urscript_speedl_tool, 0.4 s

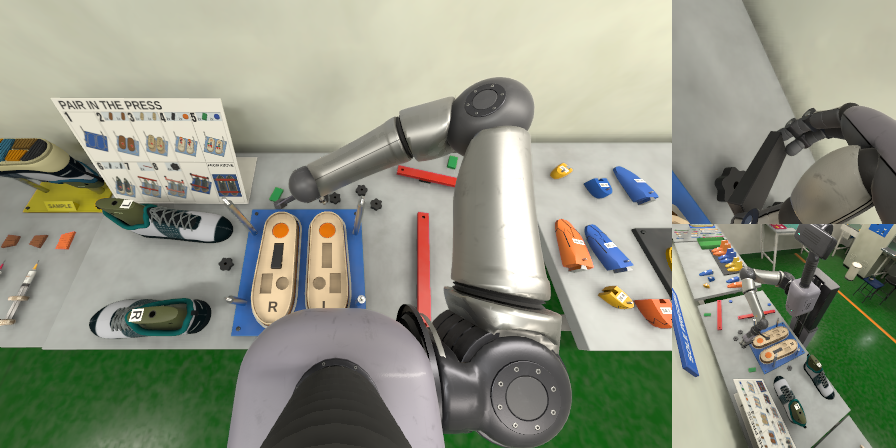R -37 540 348, 23 97 3, -9 0 100, 63, tips 14 2 105, 20 80 105, 6 77 105, -9 36 47. Base. Head 0 66. Camera 1442, 0 91 41, 100 0 0

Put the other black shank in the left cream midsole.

speedl(in_tool([0.003, -0.086, 0.002, 0.01, 0.00, 0.04]), a=5)
rq_move(101)
set_thumb([0.000, 0.000, 0.000])
set_index([0.000, 0.000, 0.000])
set_middle([0.000, 0.000, 0.000])
set_ring([0.000, 0.000, 0.000])
set_base([-0.001, 0.000, 0.004])
set_head([0.00, 0.00])
